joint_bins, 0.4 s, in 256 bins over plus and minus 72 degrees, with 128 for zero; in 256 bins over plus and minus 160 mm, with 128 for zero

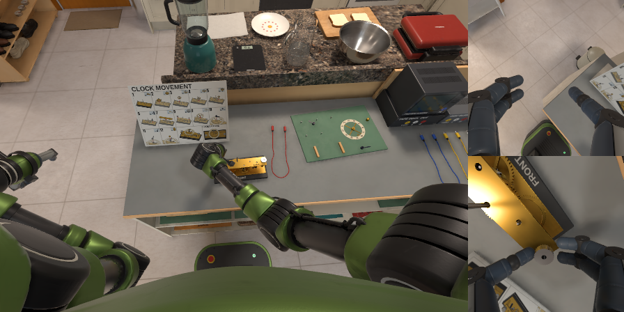R joints -39 15 66 -40 -71 -100, 500 39 71, -1 0 -100, -86 51 1, 28, tips 0 -23 129, 12 22 131, -12 22 131. L joints 59 3 132 49 -106 91, 388 536 395, 39 38 -84, 70 -71 0, 67, tips 0 43 145, 12 -41 147, -12 -41 147. Torso joints 798. Base. Camera 95 -2 983, 44 -3 -90, -7 -100 0

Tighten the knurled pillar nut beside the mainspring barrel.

137 120 139 172 163 38 57 128 128 128 128 128 128 128 128 128 128 128 128 128 128 128 134 128 128 128 128 128 128 128 128 128 128 128 128 128
